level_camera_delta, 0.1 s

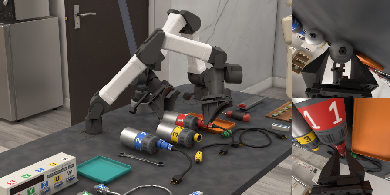R 218 615 1666, 1 85 -52, 51 44 74, 20. L 69 625 1750, 52 56 -64, 54 36 76, 65. Camera 661, 0 30 95, 100 1 0

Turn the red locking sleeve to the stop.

R500500500500500500515 L500500500500500500510
